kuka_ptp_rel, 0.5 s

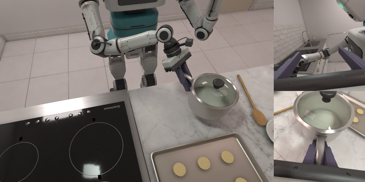R joints 63 -1 -60 84 -147 79 35, 588 133 91, 56 37 -74, 54 -84 -1, 21. L joints 33 27 31 142 -63 90 0, 279 131 363, 22 -97 -7, -98 -22 -3, 128. Torso joints 377. Camera 982 -211 699, -57 14 -81, 23 97 1

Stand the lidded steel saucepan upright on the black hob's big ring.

R: PTP_REL {A1 0.09, A2 5.64, A3 -1.87, A4 6.60, A5 -1.68, A6 3.48, A7 8.44}
R: GRIP(0.0)
L: PTP_REL {A1 -0.43, A2 -0.23, A3 0.27, A4 0.12, A5 0.06, A6 0.18, A7 -0.28}
SET_torso({t1 1.7})
